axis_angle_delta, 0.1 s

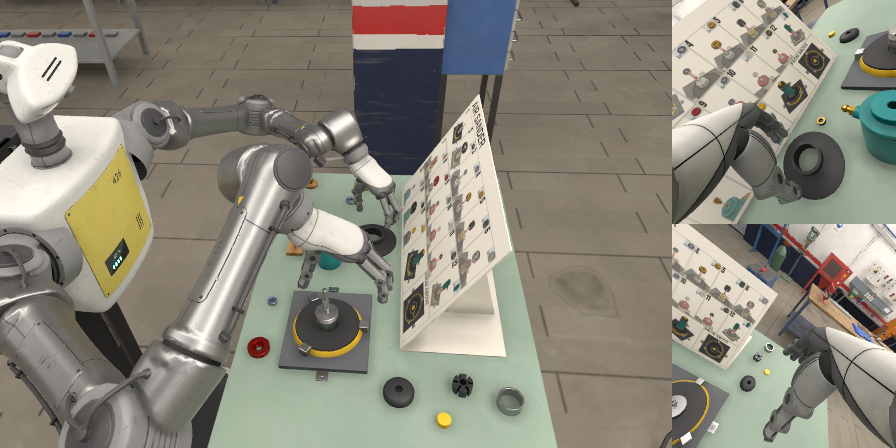R 588 -151 315, 0 0 -100, 100 0 0, 104, tips 9 -10 133, 25 112 135, 7 113 135, -11 113 131. L 601 292 73, 0 1 -100, -87 50 0, 75, tips 11 -5 134, 25 -97 135, 6 -96 135, -11 -44 71. Base. Camera 676 -686 910, -13 74 -66, 99 13 -4

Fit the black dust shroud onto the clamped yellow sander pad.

right position: -0.1 0.0 0.1; rotation: 0.62 -0.78 -0.05 0.1
left position: 0.5 -0.7 0.1; rotation: -0.12 -0.99 0.03 0.3; gripper: 7.5; thumb: 0.0 0.0 0.0; index: 0.0 0.0 0.0; middle: 0.0 0.0 0.0; ring: 0.0 0.0 0.1
base: 0.0 0.0 0.0
